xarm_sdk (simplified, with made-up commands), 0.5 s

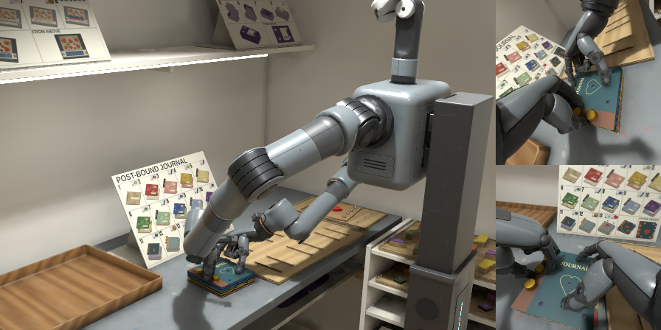R 448 182 46, 8 51 -85, 97 -23 -5, 55, tips 19 -2 123, 28 95 125, 6 44 74, -13 41 65. L 453 266 50, 3 -4 -100, -56 83 -5, 17, tips 15 -30 124, 25 -62 124, 6 -65 125, -13 -40 66. Base. Camera -515 1480 806, 55 -79 -27, -82 -58 3
right.set_servo_cartesian([448.0, 181.6, 46.2, -176.9, -31.3, 75.0])
right.set_gripper_position(483)
right.move_thumb(19.2, -1.8, 123.5)
right.move_index(27.9, 94.5, 125.2)
right.move_middle(5.6, 43.9, 73.7)
right.move_ring(-13.2, 40.6, 65.4)
left.set_servo_cartesian([453.1, 265.7, 49.6, -177.2, 0.1, -145.8])
left.set_gripper_position(149)
left.move_thumb(14.9, -30.3, 123.6)
left.move_index(24.9, -61.9, 124.2)
left.move_middle(5.6, -65.4, 124.6)
left.move_ring(-13.1, -39.9, 66.2)
base.move(0.0, 0.0, 0.0)

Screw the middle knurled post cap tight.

right.set_servo_cartesian([450.5, 180.4, 38.1, -177.2, -30.6, 74.9])
right.set_gripper_position(464)
right.move_thumb(16.5, -0.6, 123.5)
right.move_index(27.5, 92.9, 125.3)
right.move_middle(5.6, 43.9, 73.8)
right.move_ring(-13.2, 40.6, 65.5)
left.set_servo_cartesian([453.6, 269.7, 41.2, -177.0, -0.5, -209.3])
left.set_gripper_position(0)
left.move_thumb(19.7, -60.0, 112.3)
left.move_index(23.8, -49.4, 119.9)
left.move_middle(5.6, -52.8, 118.6)
left.move_ring(-13.1, -39.9, 63.2)
base.move(0.1, 0.0, 0.0)
